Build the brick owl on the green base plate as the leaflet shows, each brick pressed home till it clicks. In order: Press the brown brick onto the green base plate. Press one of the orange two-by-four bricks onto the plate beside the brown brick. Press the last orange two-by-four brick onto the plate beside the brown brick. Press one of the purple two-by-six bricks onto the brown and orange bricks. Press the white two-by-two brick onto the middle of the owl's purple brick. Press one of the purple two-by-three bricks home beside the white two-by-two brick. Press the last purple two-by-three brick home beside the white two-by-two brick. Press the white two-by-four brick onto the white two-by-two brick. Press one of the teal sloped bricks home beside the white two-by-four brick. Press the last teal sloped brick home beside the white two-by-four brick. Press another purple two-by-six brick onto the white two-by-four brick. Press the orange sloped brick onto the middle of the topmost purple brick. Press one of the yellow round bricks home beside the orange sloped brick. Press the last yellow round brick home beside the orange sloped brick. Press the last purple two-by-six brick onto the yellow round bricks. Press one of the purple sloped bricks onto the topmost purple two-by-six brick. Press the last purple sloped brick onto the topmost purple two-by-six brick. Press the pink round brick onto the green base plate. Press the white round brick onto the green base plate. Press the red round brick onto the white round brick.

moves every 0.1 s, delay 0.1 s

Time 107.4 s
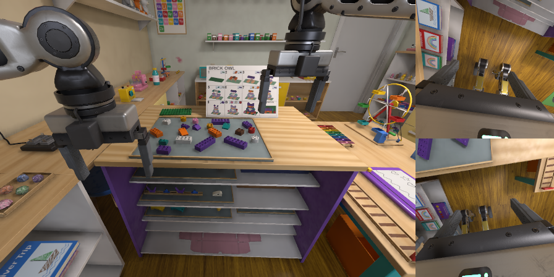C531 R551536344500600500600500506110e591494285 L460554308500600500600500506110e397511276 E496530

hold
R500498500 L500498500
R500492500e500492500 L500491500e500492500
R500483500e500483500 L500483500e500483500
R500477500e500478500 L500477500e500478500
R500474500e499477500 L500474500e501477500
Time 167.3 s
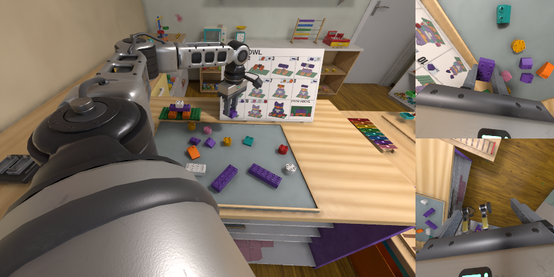C543 R629531237500600500549500413110e593489175 L523592387500600500432500427030e463532352 E560543

L442496525500478501500
L442495526500478501500
L442495526500478500500
L442496526500479500500
L442496526500481500500
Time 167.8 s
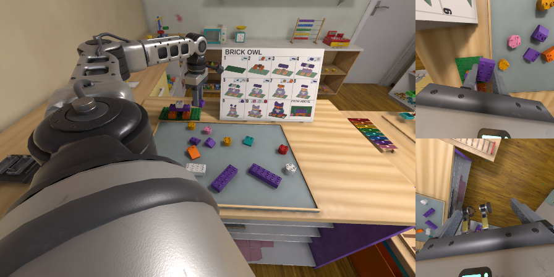C543 R629531237500600500549500413110e593489175 L492589402500600500468500405030e447531347 E560543

L443497526500484501500
L448500524500487501500
L457505520501490500500
L472509513501494500500
L485510507500497501500
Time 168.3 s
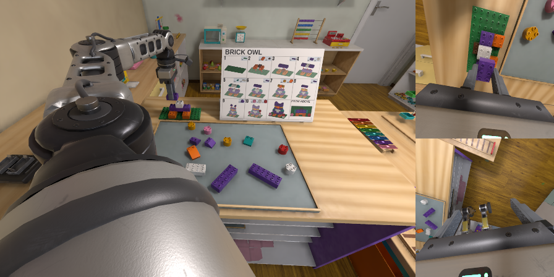C543 R629531237500600500549500413110e593489175 L464590414501600500493500400030e444531345 E560543

L495506503
L499502501
hold
L500500500
L500501500
L501507500
L501513500
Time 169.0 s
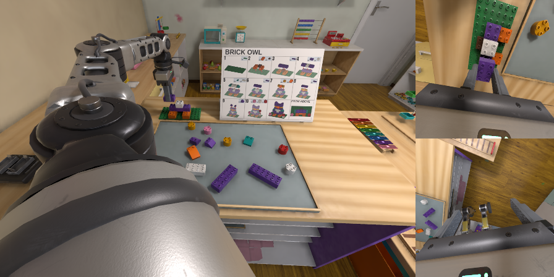C543 R629531237500600500549500413110e593489175 L462592416500600499495499400030e445531346 E560543

L502514500
L502511500
L501508501
L500505501
L500503499
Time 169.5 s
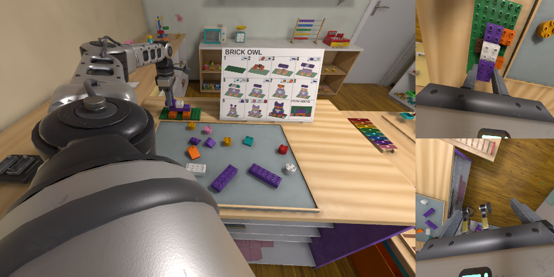C543 R629531237500600500549500413110e593489175 L462598416500600499495499400030e447532347 E560543

L500502497
L500502499
L500502502500500500500
L500506502
L500510501
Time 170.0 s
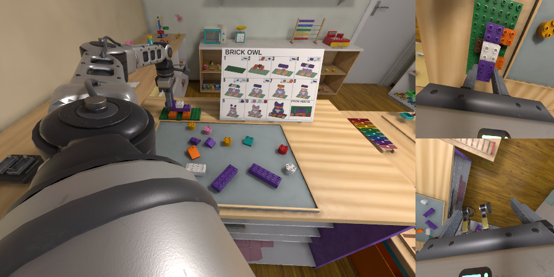C543 R629531237500600500549500413110e593489175 L462599416500600499495499400030e447532347 E560543

L500510501
hold
L500505501
L500502501
L500501501
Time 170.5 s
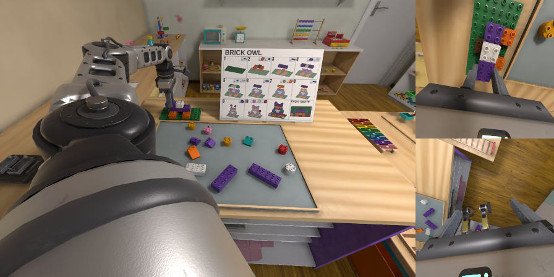C543 R629531237500600500549500413110e593489176 L462600416500600500495500400030e447533347 E560543

hold
hold
L500501500500500500514
hold
hold
hold
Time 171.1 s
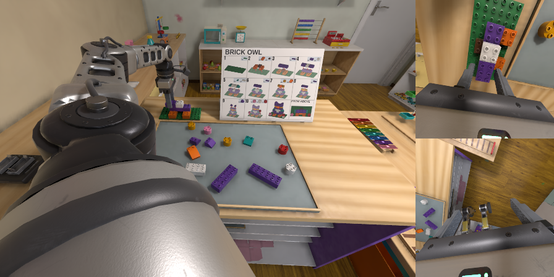C543 R629531237500600500549500413110e593489175 L463600416500600500495500400044e447532347 E560543

L500495500
L500487500
L504479492500501500500
L512474478500503500500
L520478465500506500500
